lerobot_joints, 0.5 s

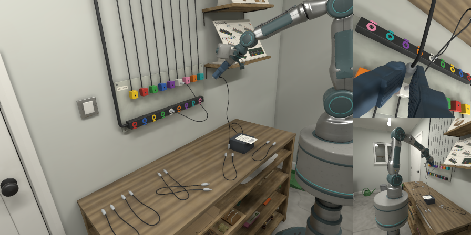R joints -14 1 112 11 23 -11, 591 156 490, 66 24 -72, -30 95 5, 10. Torso joints 247. Base. Camera -103 1182 716, 67 -66 -35, -72 -68 -9
{"j1.pos": -13.7, "j2.pos": 1.0, "j3.pos": 112.0, "j4.pos": 11.1, "j5.pos": 23.1, "j6.pos": -10.8, "grip.pos": 11, "t1.pos": 247.4, "forward.pos": 0.0, "left.pos": 0.0, "turn_left.pos": 0.0}

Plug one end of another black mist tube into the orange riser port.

{"j1.pos": -13.2, "j2.pos": 15.7, "j3.pos": 102.5, "j4.pos": -25.1, "j5.pos": 17.7, "j6.pos": 32.3, "grip.pos": 1, "t1.pos": 247.4, "forward.pos": 0.0, "left.pos": 0.1, "turn_left.pos": 0.0}
